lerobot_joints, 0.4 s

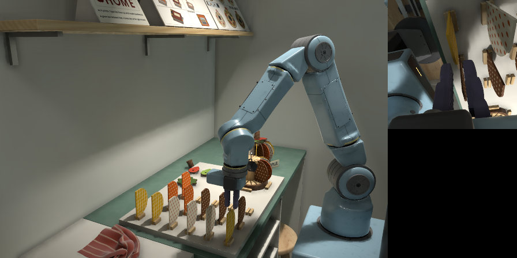R joints -24 18 25 122 -25 50 -46, 341 276 135, 0 -1 -100, 100 -1 0, 13. Torso joints 453. Base. Camera 47 1084 581, 45 -86 -26, -89 -46 0
{"j1.pos": -24.0, "j2.pos": 17.7, "j3.pos": 24.8, "j4.pos": 121.9, "j5.pos": -24.6, "j6.pos": 49.8, "j7.pos": -46.5, "grip.pos": 18, "t1.pos": 452.8, "forward.pos": 0.0, "left.pos": 0.0, "turn_left.pos": 0.0}

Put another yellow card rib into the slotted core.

{"j1.pos": -24.7, "j2.pos": 20.6, "j3.pos": 23.9, "j4.pos": 123.4, "j5.pos": -24.9, "j6.pos": 45.2, "j7.pos": -43.8, "grip.pos": 18, "t1.pos": 452.8, "forward.pos": 0.0, "left.pos": 0.1, "turn_left.pos": 0.0}
